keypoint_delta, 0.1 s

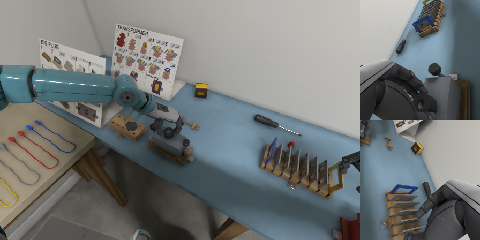R 412 385 157, 0 100 1, -26 -1 97, 18, tips 15 24 124, 15 70 125, 7 43 74. L -41 472 363, -1 100 -1, -97 -1 -24, 30, tips 16 -25 124, 24 -69 125, 6 -70 125. Base. Head 15 48. Camera 577, 0 74 67, 100 0 0

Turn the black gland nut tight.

R500500500501499496498499505t500501500i500499500m500500500 L500499502514501514487501486t500485496i499507498m499509497 B500500500
